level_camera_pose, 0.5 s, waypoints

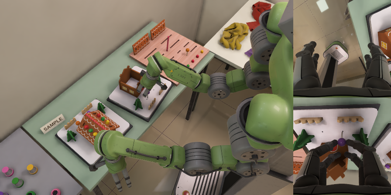R -7 1018 742, -22 96 15, -52 1 -86, 19, tips 18 -18 147, 18 17 146, -18 13 145, -18 -11 145. L -112 964 315, 0 100 0, -43 0 90, 126, tips 18 74 147, 18 -74 147, -18 -74 147, -18 74 147. Base. Camera 1100, 0 83 56, 100 0 0
R498755436478596515448501414019t500500500i500500500m500500500r500500500 L472741329500600500457500590126t500500500i500500500m500500500r500500500 B500500500

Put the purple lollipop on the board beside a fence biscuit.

R498756435478596516449502414004t500503499i500495498
